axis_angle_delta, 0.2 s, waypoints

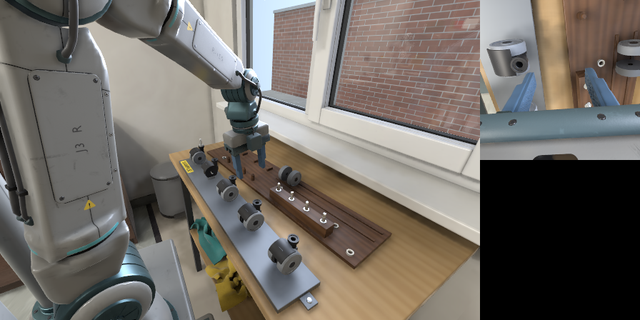R 407 198 102, 13 1 -99, 99 10 13, 64. Camera 161 -264 407, 37 80 -47, 90 -43 -3

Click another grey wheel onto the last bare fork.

position: 5.2 1.2 -0.5; rotation: -0.43 -0.16 0.89 1.1
